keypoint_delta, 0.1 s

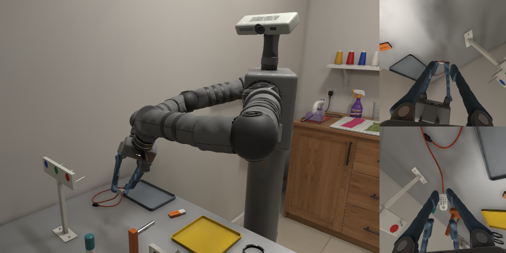R -235 482 908, -28 83 -48, 82 46 33, 20. L -207 429 867, -42 87 26, -91 -37 -21, 40. Camera 593, 0 27 96, 100 -1 0

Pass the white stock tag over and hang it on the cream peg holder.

R500500499514507504481489489 L501501499499499501499499501
